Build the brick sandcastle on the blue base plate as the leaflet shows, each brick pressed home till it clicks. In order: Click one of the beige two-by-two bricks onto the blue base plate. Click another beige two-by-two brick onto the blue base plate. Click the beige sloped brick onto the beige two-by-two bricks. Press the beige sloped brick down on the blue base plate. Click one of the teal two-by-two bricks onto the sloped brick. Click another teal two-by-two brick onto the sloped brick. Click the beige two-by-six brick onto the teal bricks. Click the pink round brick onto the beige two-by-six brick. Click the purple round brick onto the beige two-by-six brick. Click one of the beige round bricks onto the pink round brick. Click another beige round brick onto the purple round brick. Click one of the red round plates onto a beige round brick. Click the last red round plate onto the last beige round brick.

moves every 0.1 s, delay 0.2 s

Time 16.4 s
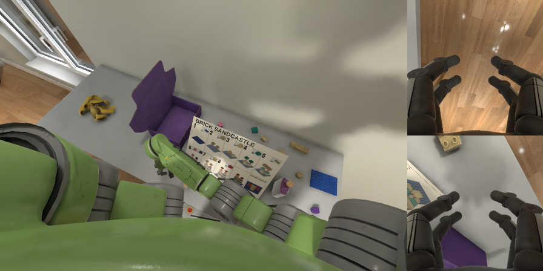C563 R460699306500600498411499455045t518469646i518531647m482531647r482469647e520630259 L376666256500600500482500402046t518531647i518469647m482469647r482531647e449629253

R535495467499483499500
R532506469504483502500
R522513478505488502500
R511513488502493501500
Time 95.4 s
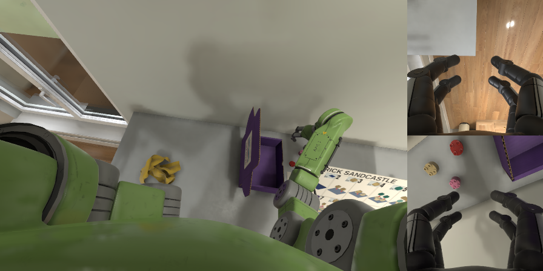C563 R623685333518597517429500570045t518469647i518531646m482531646r482469646e568634260 L375666256500600500482500402046t518531647i518469647m482469647r482531647e447631253

R520510495503539495500
R522512495502538494500
R524518496501535494500
R524522498500531494500
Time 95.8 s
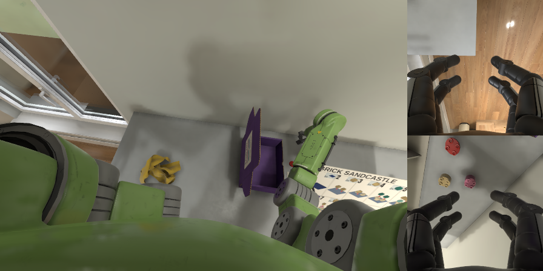C563 R632689331531595507479500598045t518469647i518531646m482531646r482469646e570634264 L375666256500600500482500402046t518531647i518469647m482469647r482531647e447631253

R518520499500522496500
R510516499500513497500
R503508498
R500502498
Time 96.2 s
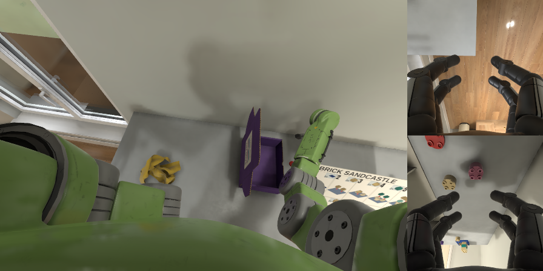C563 R641698329537592492518501598045t518469647i518531646m482531646r482469646e574631271 L375666256500600500482500402046t518531647i518469647m482469647r482531647e447631253

R499499499501500500500
hold
R500501500
R500511500
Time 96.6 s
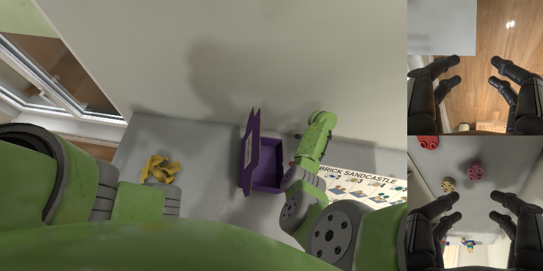C563 R641699329538592492521500598045t518469647i518531646m482531646r482469646e574632271 L375666256500600500482500402046t518531647i518469647m482469647r482531647e447631253

R499521500
R498528500
R499529500
R499523499
